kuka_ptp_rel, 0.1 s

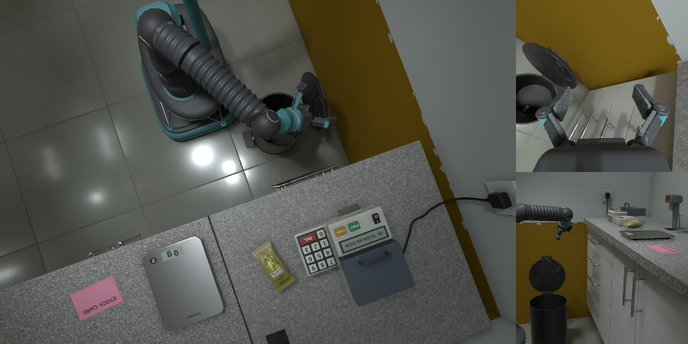R joints -29 8 87 51 63 57, 485 421 786, 1 80 -60, 69 43 58, 96. Torso joints 57. Camera 634 150 1733, -5 3 -100, 34 94 1

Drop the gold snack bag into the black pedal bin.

PTP_REL {A1 1.66, A2 -0.51, A3 -0.46, A4 0.41, A5 -0.66, A6 2.76}
